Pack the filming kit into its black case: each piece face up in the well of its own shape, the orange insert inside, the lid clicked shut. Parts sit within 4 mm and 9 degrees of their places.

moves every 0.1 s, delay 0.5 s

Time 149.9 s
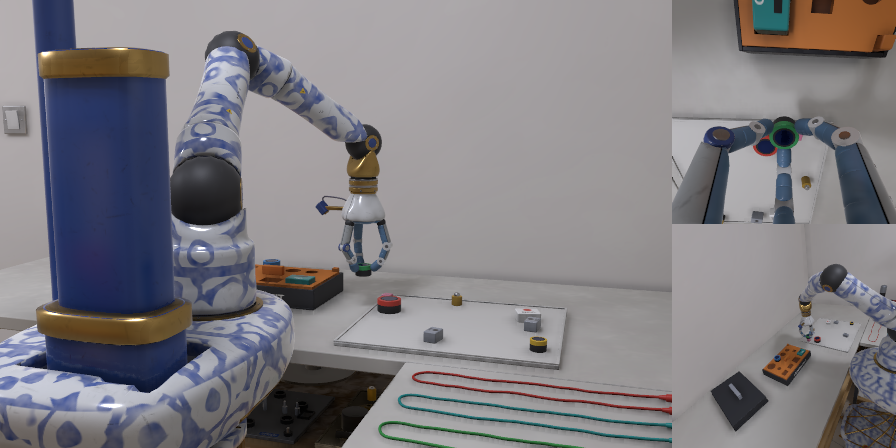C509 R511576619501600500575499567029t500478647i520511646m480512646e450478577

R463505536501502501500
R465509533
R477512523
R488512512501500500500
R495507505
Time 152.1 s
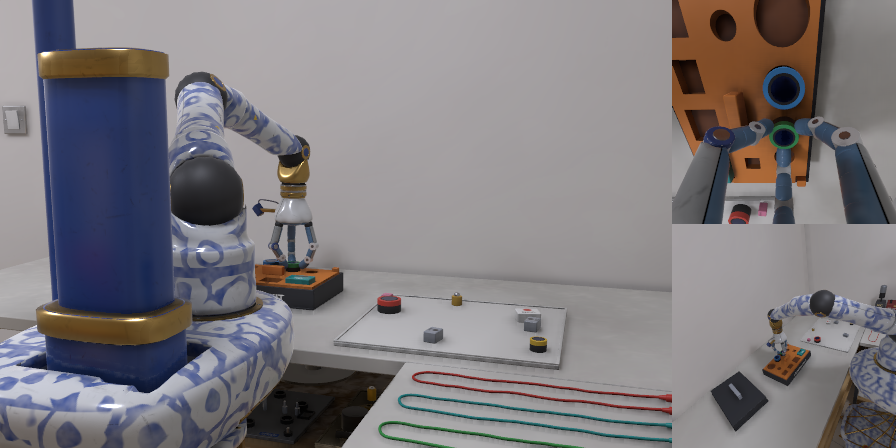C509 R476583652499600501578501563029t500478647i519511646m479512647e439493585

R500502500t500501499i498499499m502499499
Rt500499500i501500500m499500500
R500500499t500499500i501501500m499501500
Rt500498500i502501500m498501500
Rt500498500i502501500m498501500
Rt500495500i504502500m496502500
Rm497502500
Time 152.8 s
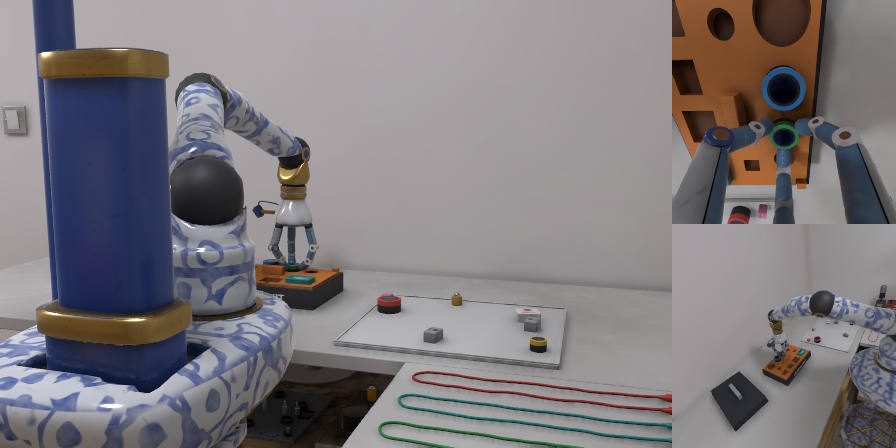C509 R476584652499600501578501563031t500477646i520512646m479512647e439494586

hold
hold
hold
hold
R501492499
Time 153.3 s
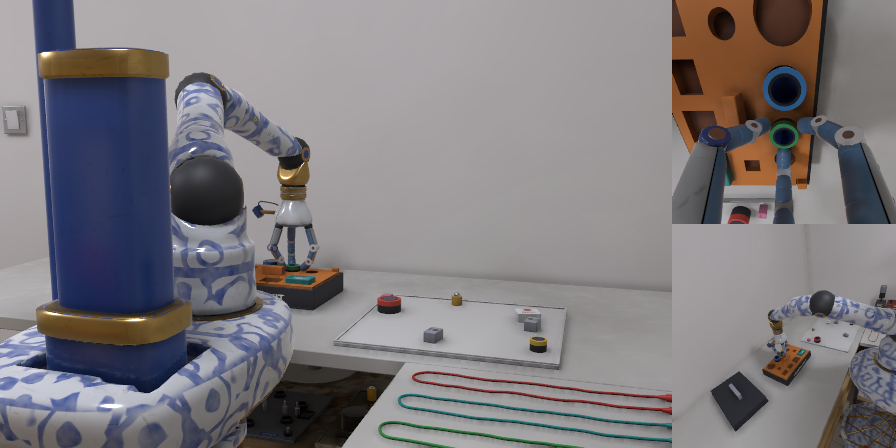C509 R476584652499600501578501563040t500472647i524514646m475514647e439494586

R505483496t500503500i498499500m503499500
R515479484t500503499i497499499m503498499
R527480471t500506498i493496498m507496497e504478488
R534483464500499500500t500501500i500499500m501499500e507477487
R537488462t500503499i497498499m503498499e511479488
R538493460t500499501i502501501m499501501e514482489
R539495460t500501500i498499500m502499500e516485490
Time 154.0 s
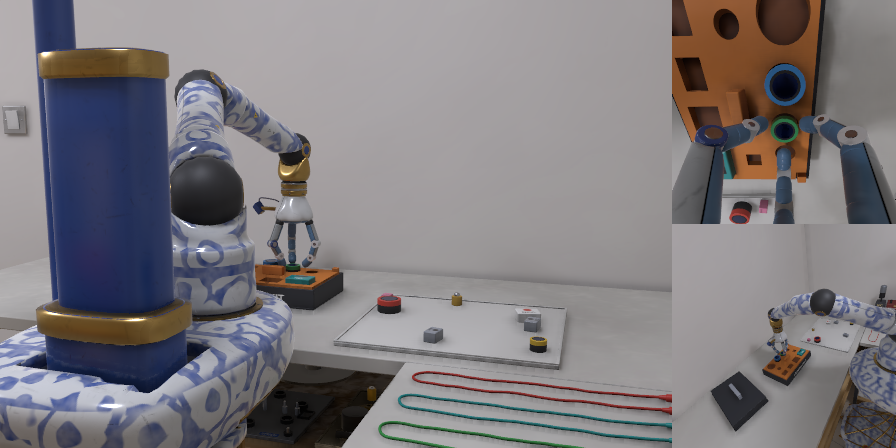C509 R478580650499600501578500563040t500472647i524514646m476514647e439489583

R539496460t500499501i501501501m499501501e518487492
R539498460
R538499460
R538500460
R538500460
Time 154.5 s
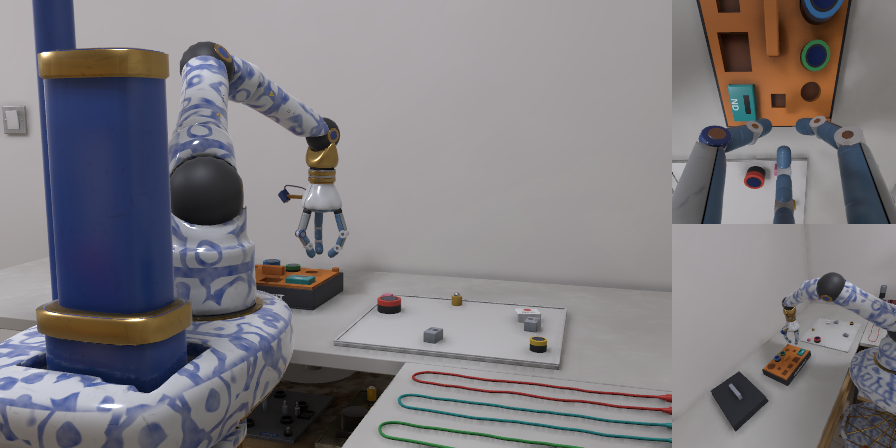C509 R497573631499600502578500563032t500476646i521512646m479512645e446478577

R538501460e523497495
R538501461e523500496
R538502461e526501495
R539503460e529501494
R539504460e530502494
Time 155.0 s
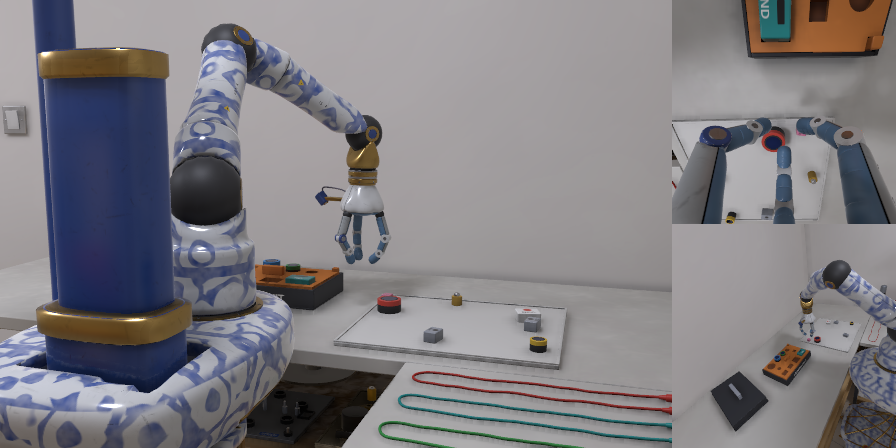C509 R517573611499600501578500563034t500475646i521512646m479513646e455473573

R538504461e531504494
R539504460e532506493
R539505460e533508492
R538507460500500499500e533510490
R538507461e534512488
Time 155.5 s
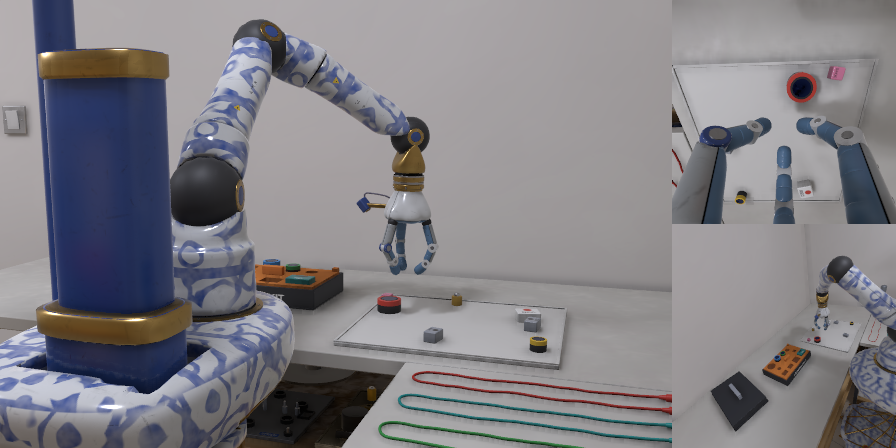C509 R538574589499600501578500563034t500475646i522513646m478513646e470472570

R539508460e535514487
R538509461e535515486
R537510461e535517484
R537513462501500499500e534519482
R534515465
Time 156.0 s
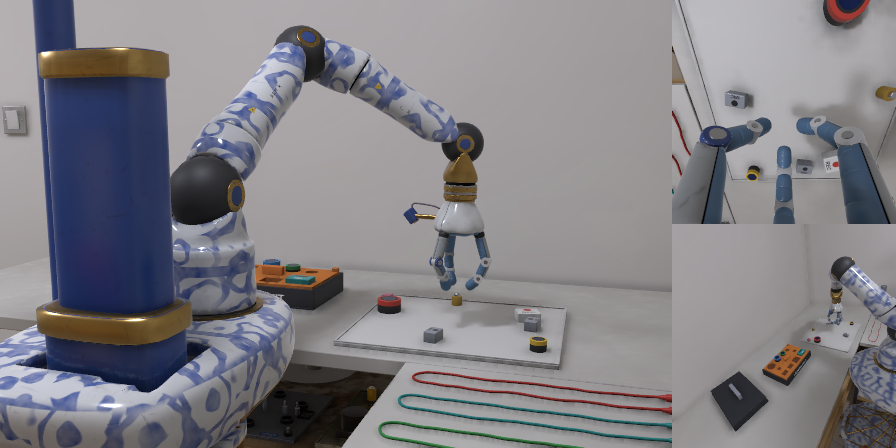C509 R561577566499600500578501563034t500475646i522513646m478513646e492478565

R524515475
R513513486
R505508495
R502502499
hold
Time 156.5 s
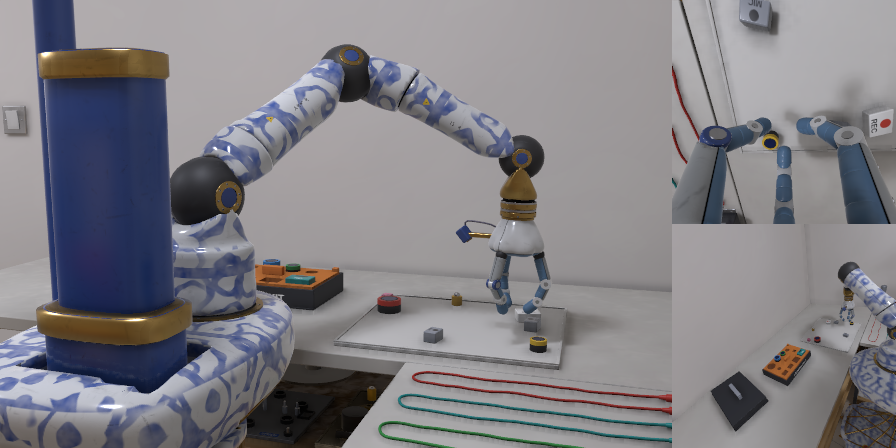C509 R582583545499600500577501563034t500475646i522513646m478513646e511488556

hold
hold
R500502500500494500500
R499504499500488499500
R499509499500484499500
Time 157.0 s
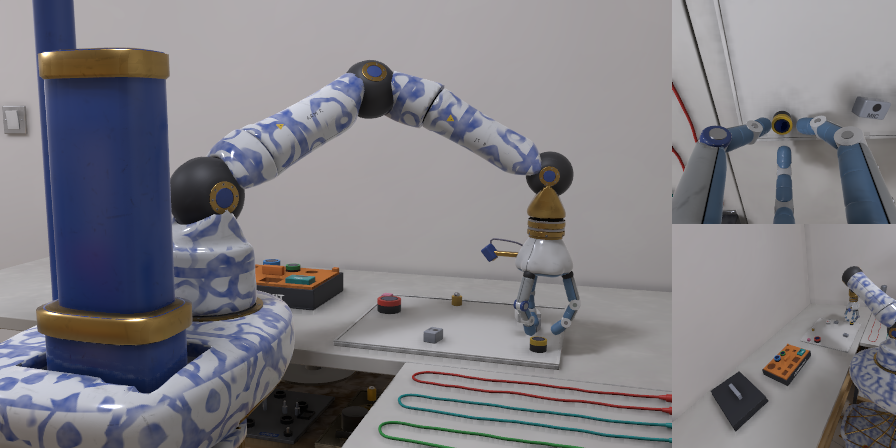C509 R587587539500600500577500563034t500475646i522513646m478513646e515491554

R500512499500483499500
R500511499500490500500
R500507500500497500500
hold
R500501500
Rt500502500i498499500m502499500
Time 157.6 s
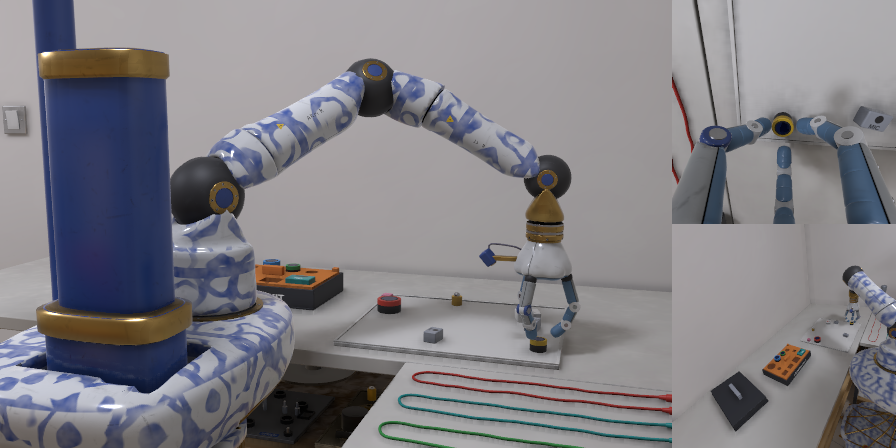C509 R587590539501600500564500576034t500475646i522513646m478513646e516491552

Rt500505500i497498500m504498500
hold
Rt500505500i496498500m504498500
Rt500505500i496498500m504497500
Rt500501500i501500500
Rt500503498i497498498m503498498
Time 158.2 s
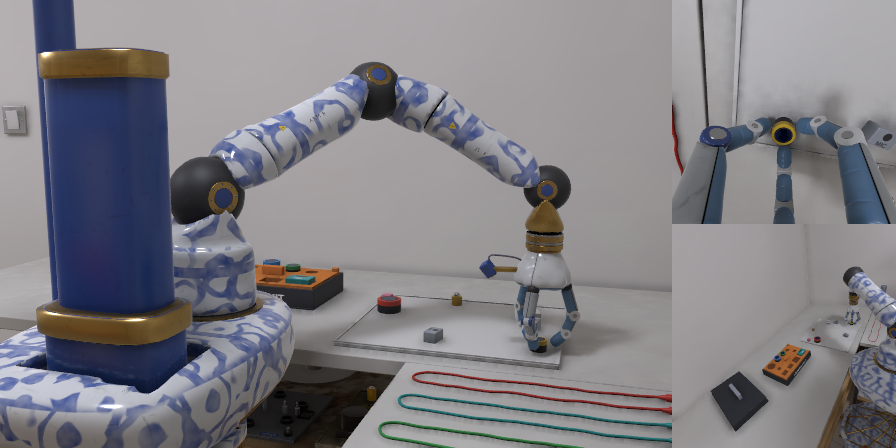C509 R587593539501600500560500580032t500476646i521512646m479512646e517492552

Rt500505497i493496496m507496496
R499499500t500504498i495497498m504498498
R498492502
R495485506
R484481518e481485513
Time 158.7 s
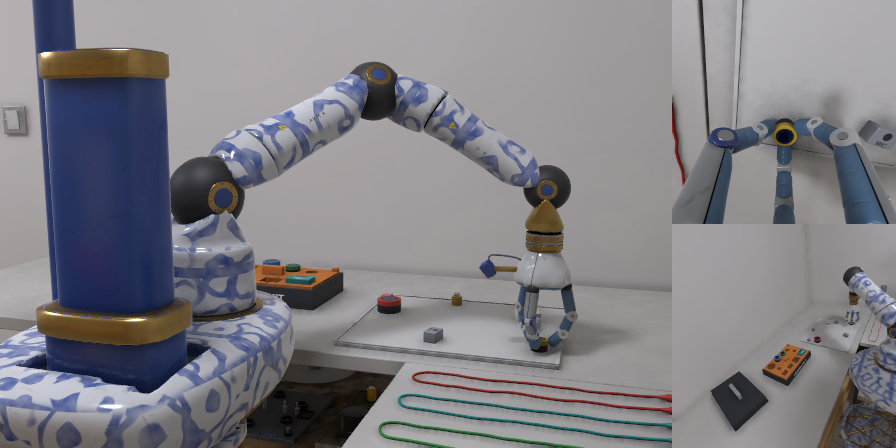C509 R587593539501600500560500580025t500480647i519511647m483510647e517492552

R472481531
R466484538i495497498m504497498
R464486539i494497498m505496498
R463489541499501501500t500504498m506496497
R462491542t500505498i494497497e465488518
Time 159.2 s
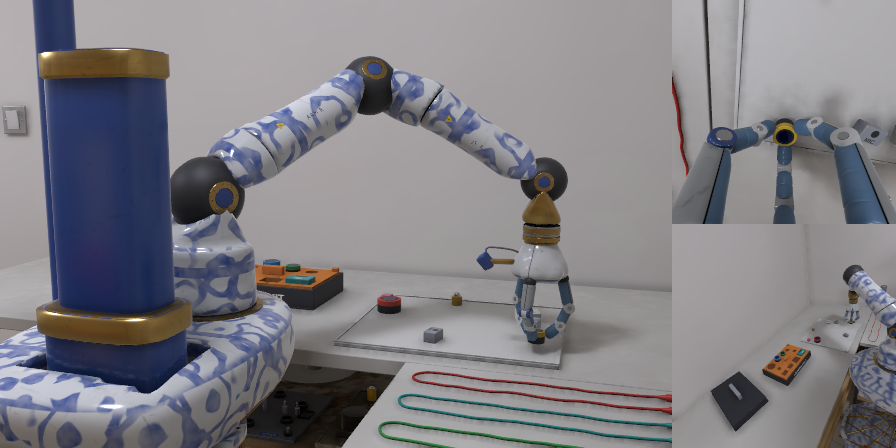C509 R584588542501600500560499580024t500481646i518510646m483511646e512488555

R463492542e465490516
R464492540e467491513
R464493540500501500500e468492511
R463495541e469494510
R463495541e470496509
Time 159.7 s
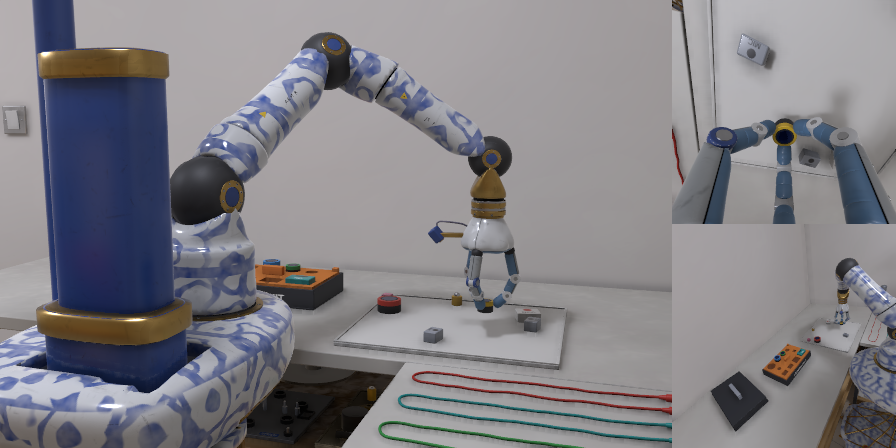C509 R564581564501600500561499579023t500481646i518510646m483510646e493478564

R463495541e471498509
R462496541500501501500e472500509
R463497541e473501508
R464497541e474503508
R463498541
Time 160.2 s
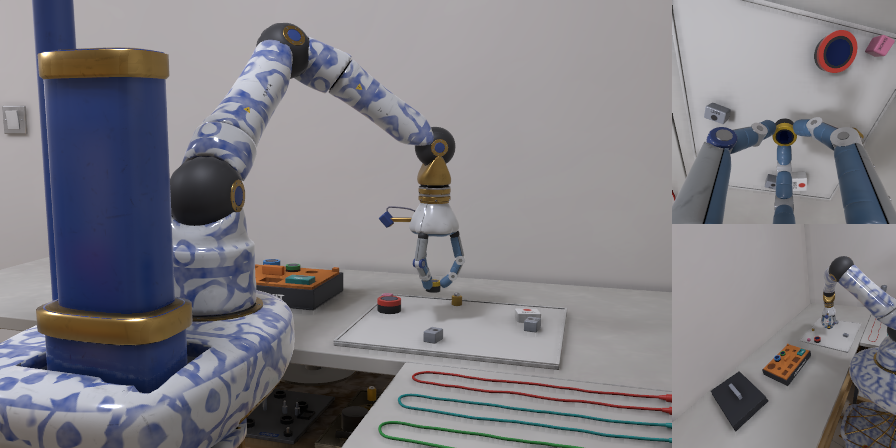C509 R544578586502600500562499579023t500481646i518510646m483510646e475474570

R463499540500501500500
R463499541
R463499541
R464500541
R464502542501501500500e481515511
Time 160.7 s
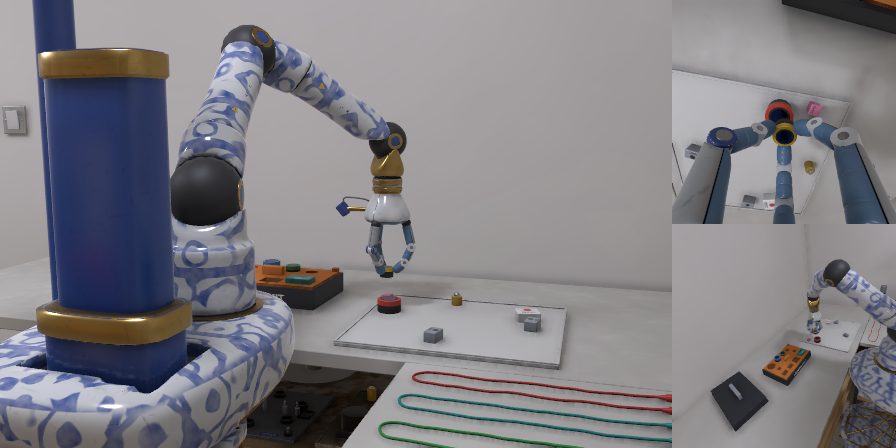C509 R525576606501600500563499578023t500481646i518510646m483510646e463474573

R463504541e482518512
R464506540e485519512
R467508537501501500500
R477511527
R487512515
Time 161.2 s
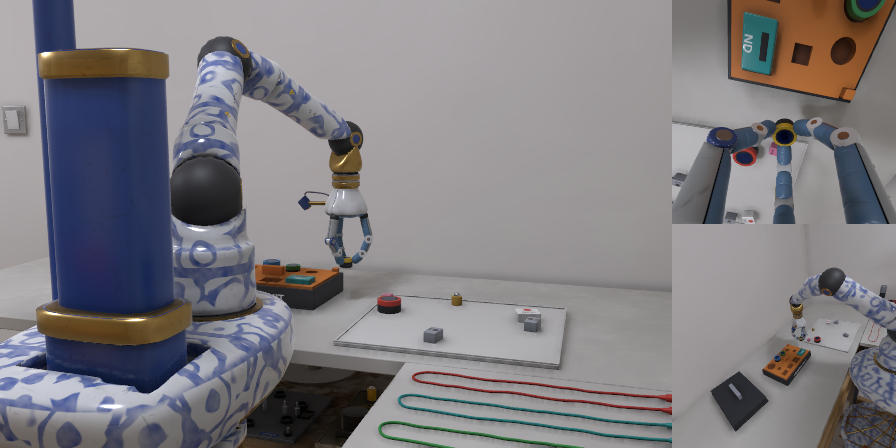C509 R505576628501600500563499577023t500481646i518510646m483510646e451478578

R495507506
hold
R500500500
R500500500
hold
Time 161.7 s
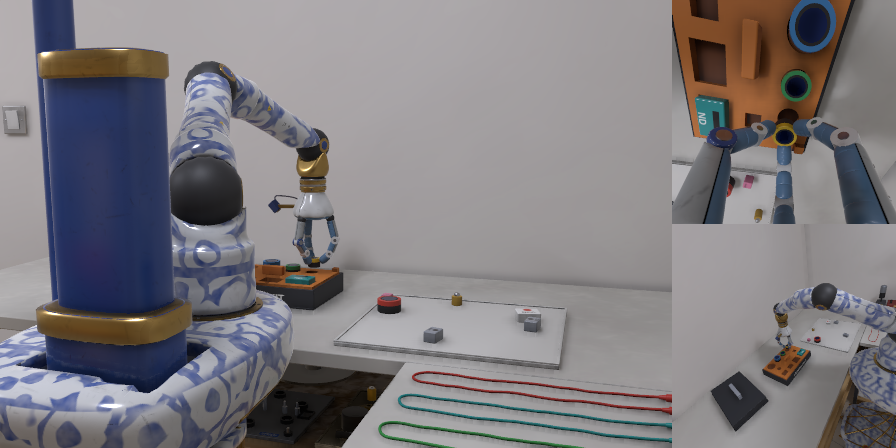C509 R488581647501600500564499576023t500481646i518510646m483510646e443490584

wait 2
R500502500501500501500
R501504499
R501505499500501501500
R500505499
hold
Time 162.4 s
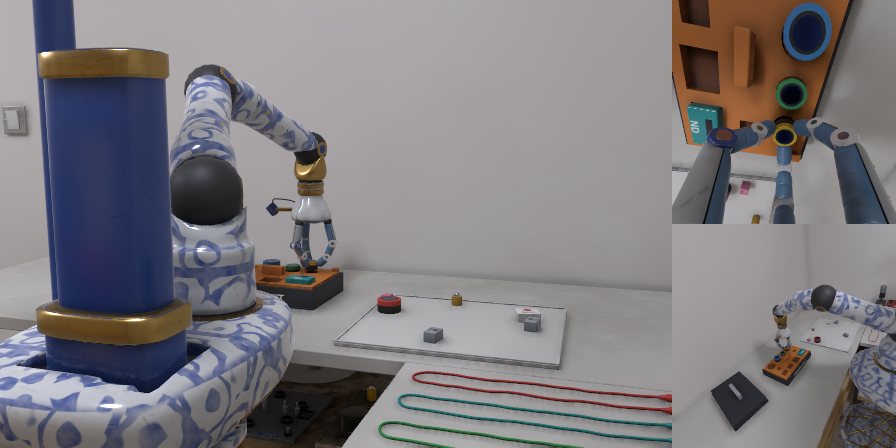C509 R487581648501600501564499576023t500481646i518510646m483510646e443490585

hold
hold
hold
hold
R500501500
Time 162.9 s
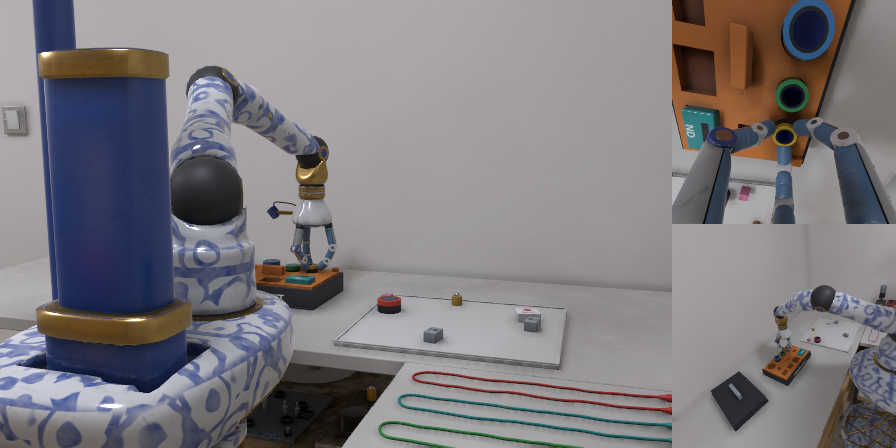C509 R487584647500600501565499576023t500481646i518510646m483510646e444491585

R500502500t500503499i496497499m505498498
R500502500t500501500i499499500m502499500
Rt500499500i501500500m499500500
Rt500499500i501501500m499500500
Rt500498499i501501499m498501499
Rt500498500i502502500m498501500
Rt500497500i503502500m497502500
Rt500496500i502501500m497502500
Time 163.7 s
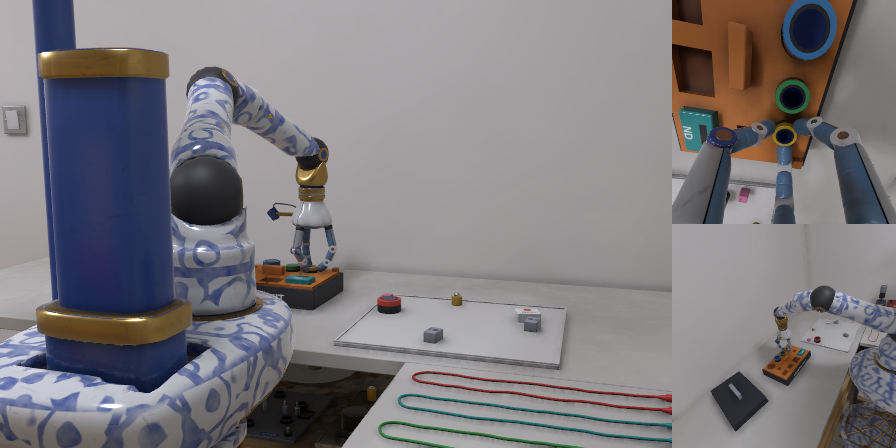C509 R487584647500600501565499576025t500480646i519510646m483511647e444491585

Rt500497500i501501500
Rt500498500m498501500
hold
Ri501500500
hold
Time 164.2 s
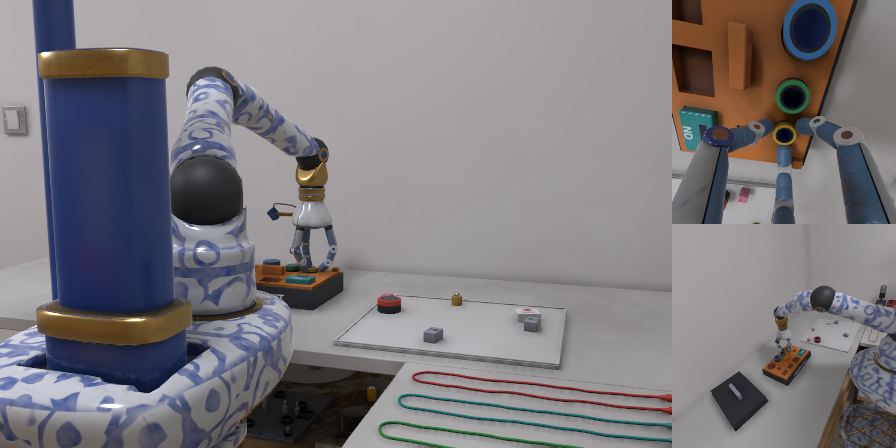C509 R487584647500600501565499576032t500476646i522512646m479512646e444491585

hold
R502492499
R507484497t500502500i499499500m502499500
R521480490t500501500
R536482483500501500500t500504499i494497498m506496498
R546487479t500502500i498499500m502499500e522493497
R549493478500501500500t500502499i497499499m503498499e524498499
R550497477500502500500t500500501i501501501m499501501e527500499
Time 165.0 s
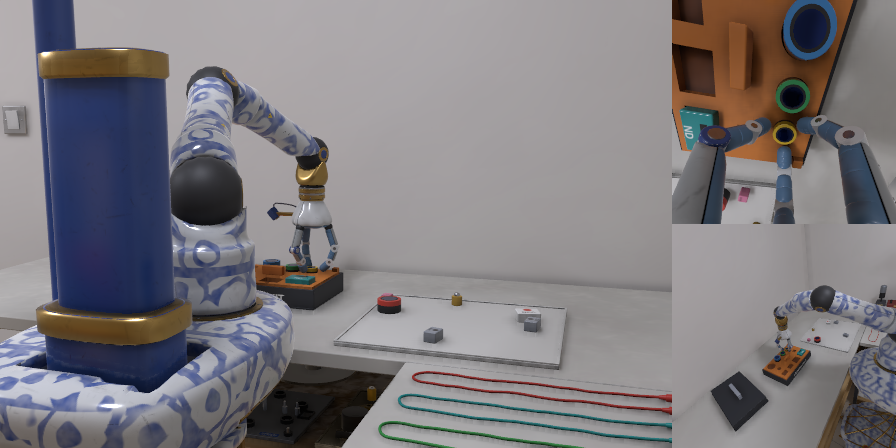C509 R488582647500600501565499576035t500474646i523513646m478513646e445489584

R550499476t500501500i499500500m501499500e529502499
R551501476499502500500t500504499i495497498m505497498
R550503477t500501500i500500501m500499500
R550505477t500499501m498501501
R550506477500501499500
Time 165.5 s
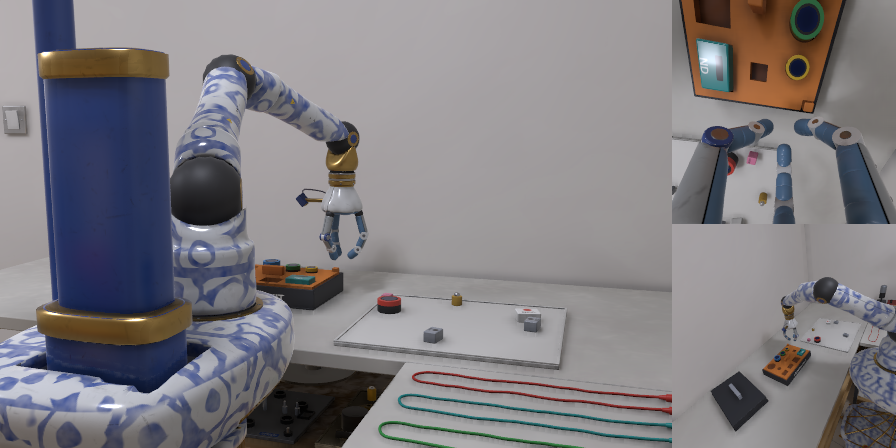C509 R510575637500600502566499575027t500478646i519511645m482511646e457486583

R550508477500502499500
R549511477500502500500e534517496
R547514478500502500500
R542517480
R529518486501501499500
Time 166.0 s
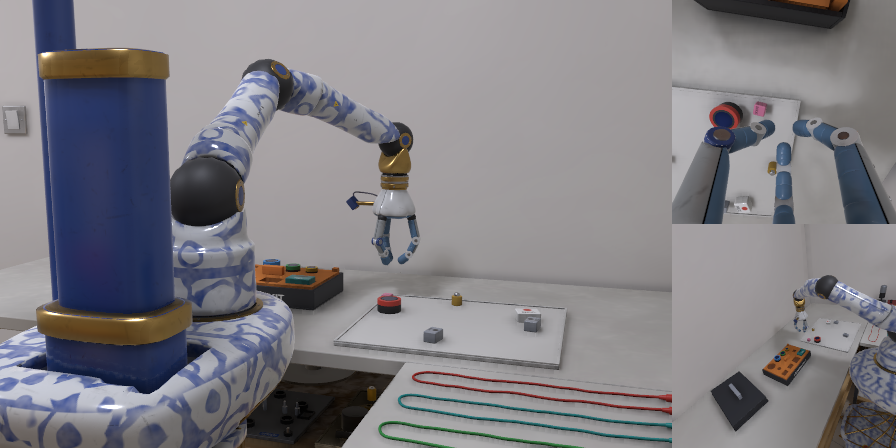C509 R537577625499600500568500573026t500479646i519511646m482510646e475490582

R516516493
R506509497
hold
hold
hold
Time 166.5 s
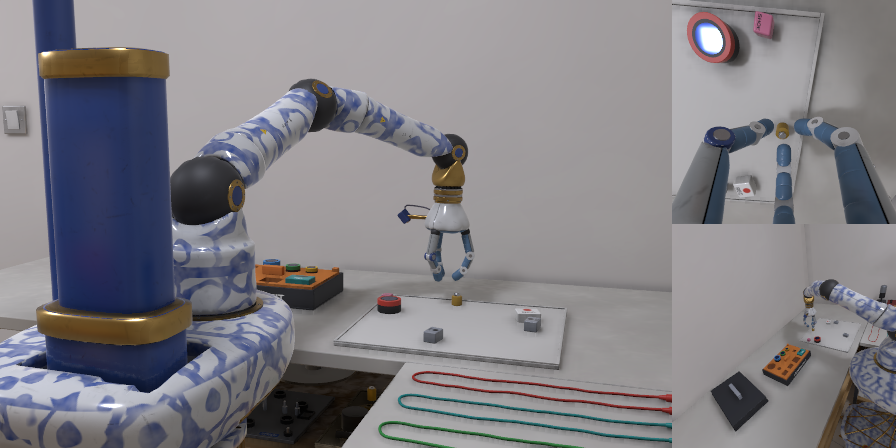C509 R560583614499600499570501571028t500478647i519511646m481511646e491498580

hold
R501507501499505500500
R501514501499508500500
R501515501500506500500
R500511500
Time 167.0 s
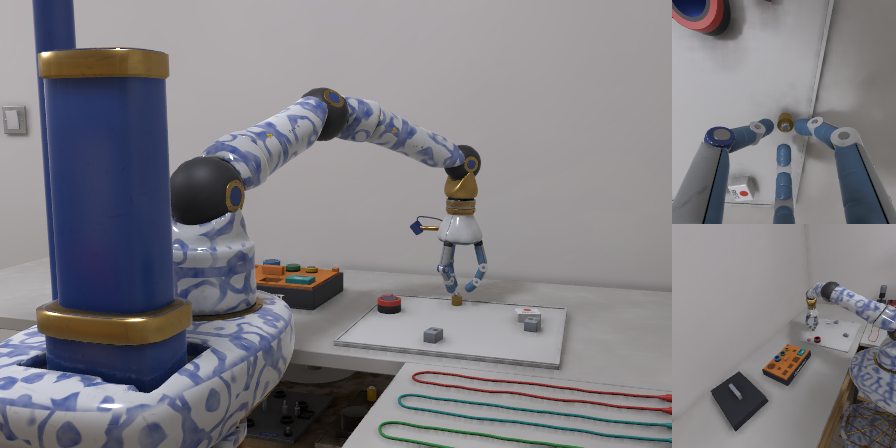C509 R565588612500600500570500571028t500478647i519511646m481511646e494501579

R500506500
R500502500
hold
Rt500503500i498499500m502499500
Rt500505500i496498500m504498500
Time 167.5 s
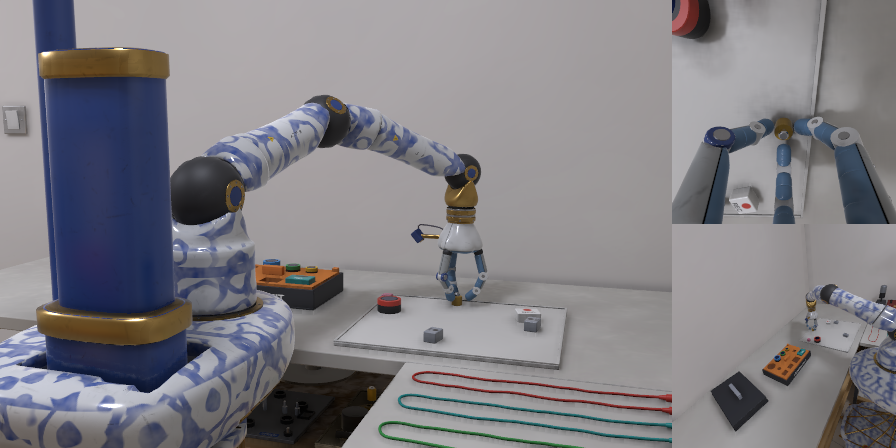C509 R565593613500600500576500565028t500478647i519511646m481511646e495505580

Rt500505500
Rt500505500i496497500m504498500
Rt500501500i500499500m504498500
Rm504498500
Rt500503499i497498499m501499499
Rt500507497i492496496m504497497
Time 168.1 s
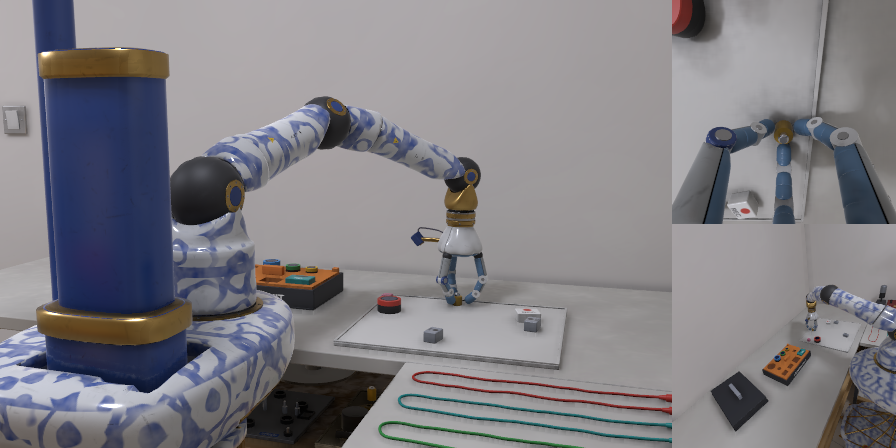C509 R565594613500600500576500565023t500481647i517510647m483510647e495505580

R499499500i493496497m503498498
R498492500t500505498m504498498
R495485502
R481480506
R466478511500499500500e468477507
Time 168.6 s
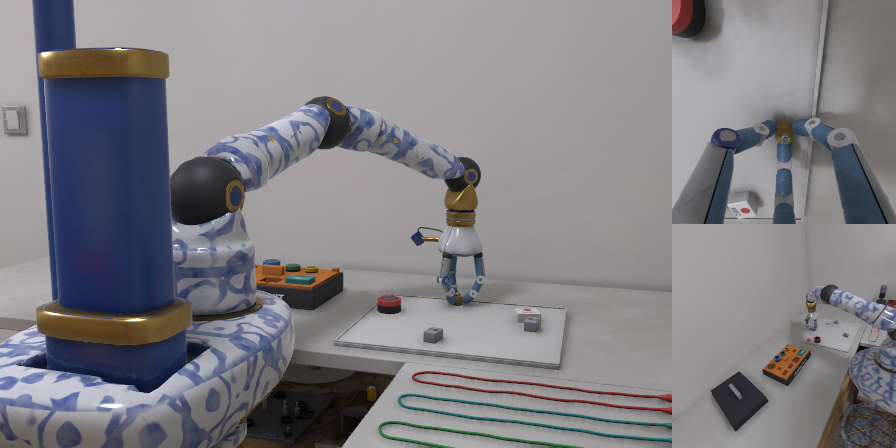C509 R565594613500600500576500565019t500483647i516509647m486508647e495505580

R456480514499498500500e461477508
R452484515499498500500t500505498i494495497m506497497e461478506
R450486515499498500500t500506498i493494497e461479503
R450487515499498500500e462482501
R450489516500498501500t500506497e464485500
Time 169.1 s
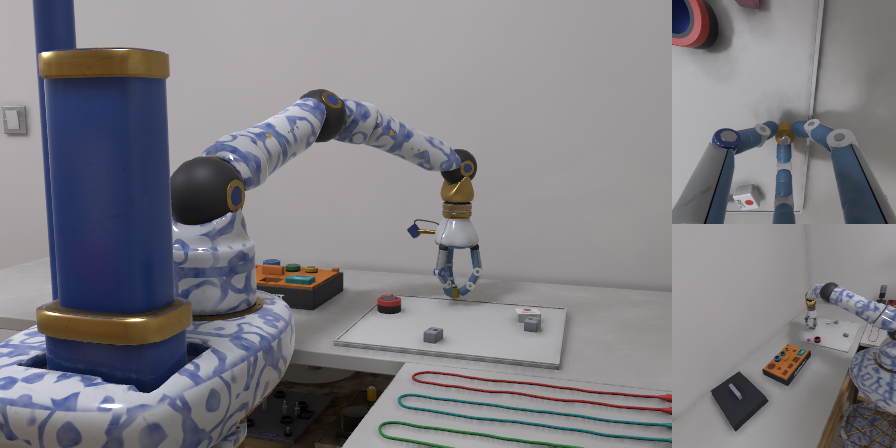C509 R559587615500600500576500565018t500484647i515510647m486508646e488497581

R450490516500498501500
R451491515499498500500
R451492516499498500500t500505498i494495497m505497498
R451493516499498501500i495495497m504498498
R451494515500498501500t500504498e470495496
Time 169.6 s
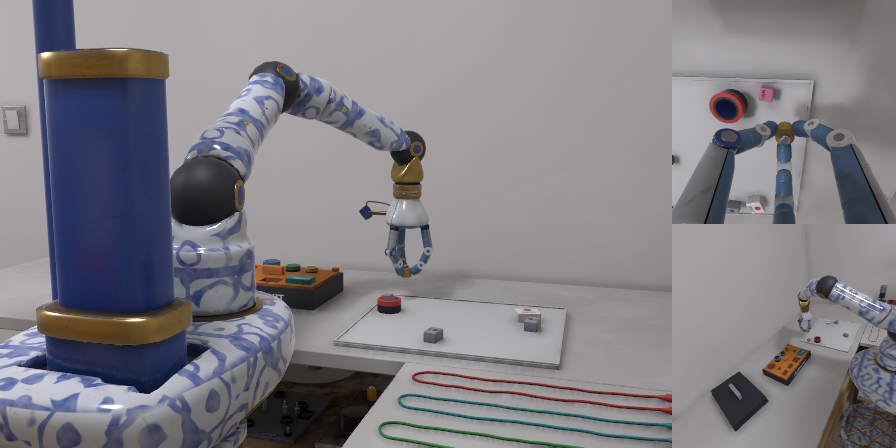C509 R533579622501600500573499568017t500484647i515509647m486508646e466486582

R450495515500498500500
R450495516500498500500
R451496516500498500500
R450498516500498500500
R449499516500498500500e474504497
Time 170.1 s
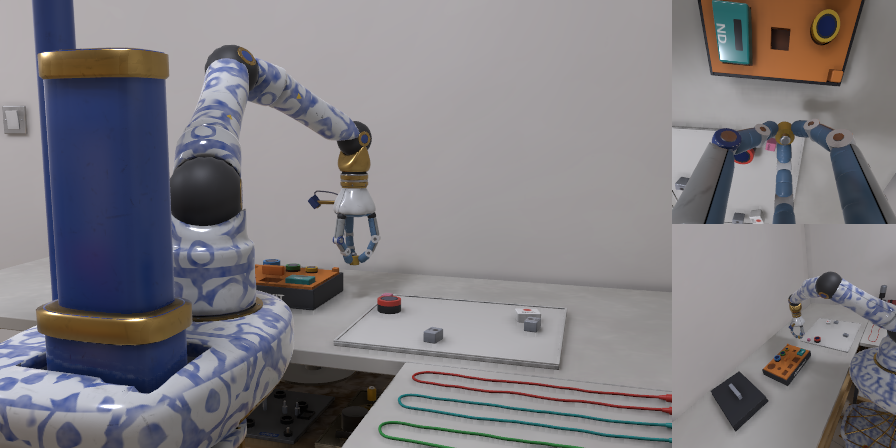C509 R506575631501600500571500571017t500484647i515509647m486508646e449481579

R450500515500498501500e475506498
R451503515500498501500
R451505516500498500500
R453510515500498500500
R458514513
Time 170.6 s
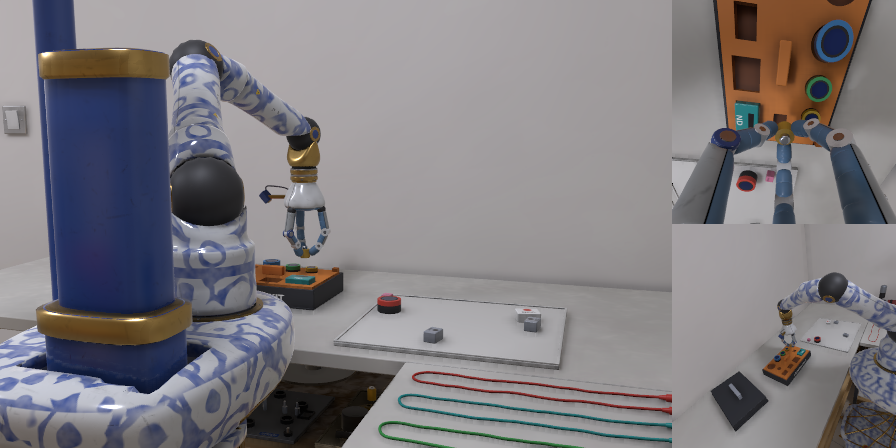C509 R479573639501600501568499573018t500483647i515509647m486508646e434481576

R473516508
R485515504
R495509502500499500500t500506498i494495497m504497498
hold
hold
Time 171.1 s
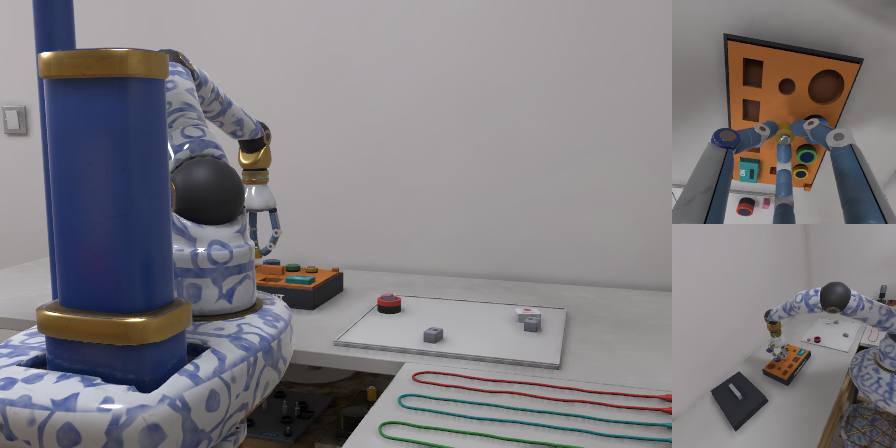C509 R452576647501600500566499576018t500483647i516509647m486508646e423486576

R501499499501500501500t500505498i495496497
hold
R500500500500500500500
R500500500
hold
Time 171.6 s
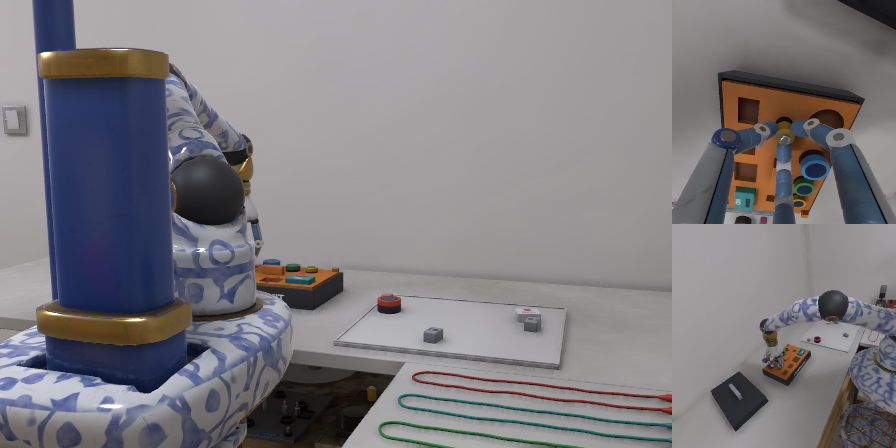C509 R446582649501600500565499576017t500483647i515509647m486508646e422489577

hold
hold
R500502500500500503500
R499505499500501506500m503498499
R500505499
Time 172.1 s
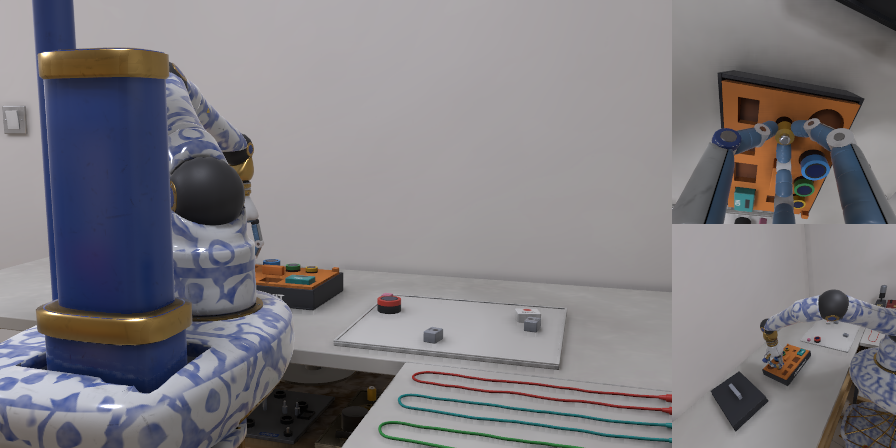C509 R446582649501600500565499576018t500483647i516509646m486508646e422488577

R500504500
hold
hold
hold
hold
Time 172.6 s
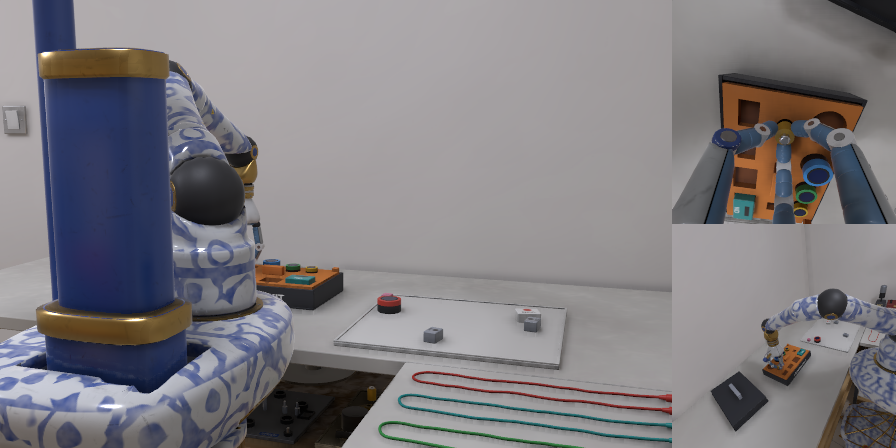C509 R446583649496600500566503576018t500484647i515509646m486508646e424488578

hold
Rt500502499i497498499m502499499
Rt500499500i499500500m501500500
Ri501500500m499501500
Rt500499500i502501500m498501500
Rt500498500m498501500
Rt500497500i503501500m497502500
Rt500495500i503501500m496502500
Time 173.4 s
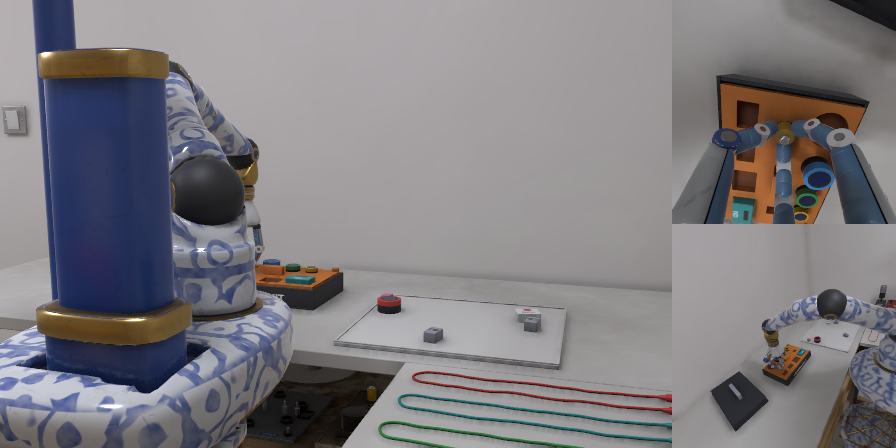C509 R446584649496600500565503576018t500483647i516509647m485508646e424489578

hold
hold
hold
hold
hold
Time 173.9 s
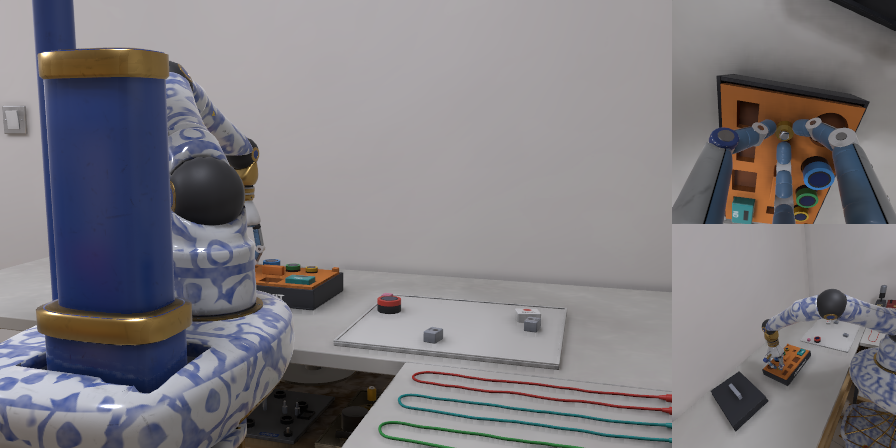C509 R446584649496600500565503576024t500480647i518511647m483510647e424489578

R501491499
R504483497501499500500t500498500i502501500m498501500e499491494
R517477490501498500500t500493500i507504500m493504500e503485491
R532476482500498500500t500488500i511506500m489506500
R542481476499497499500
R545488473499496499500
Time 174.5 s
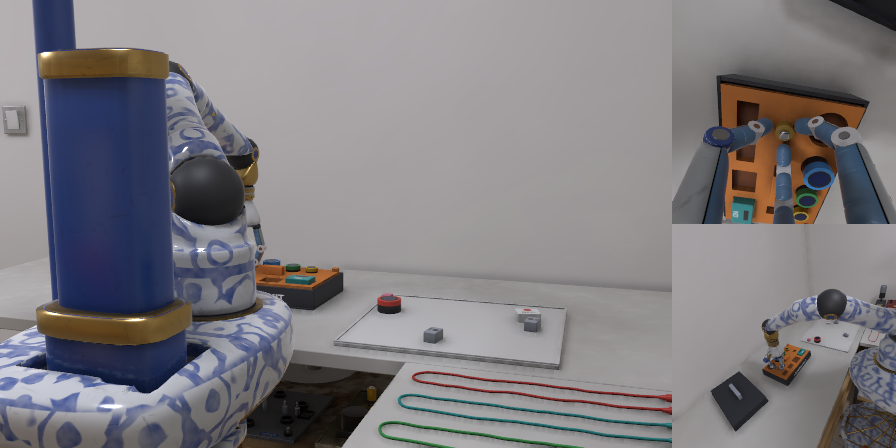C509 R446583649496600500565503576030t500477647i520511647m480511647e424488578

R546494472499496499500
R548497472500497499500e518488496
R548499473500497499500
R548501472499496499500
R548503472499496499500
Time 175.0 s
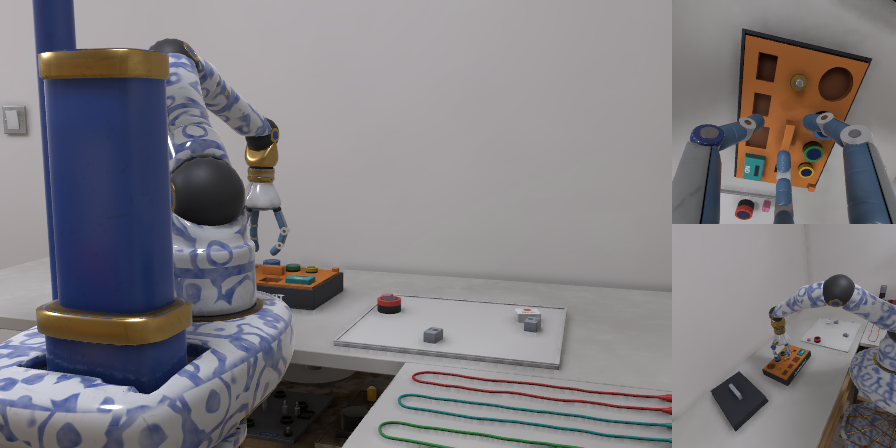C509 R463572639496600501562502579053t500465647i530517647m470517647e430477573

R547504472499497499500
R547506472500497499500e523500502
R547508473500496499500
R547510472500496499500
R546512473500497499500
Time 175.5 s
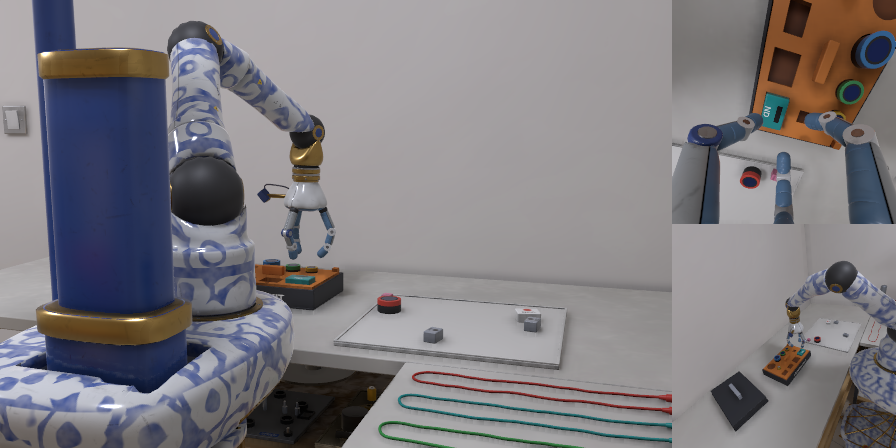C509 R487572625497600501557501582055t500464647i531517647m469517647e440473571

R544516474500497499500
R540519477500497499500
R528518484500498499500e520511507
R515515491
R505508496
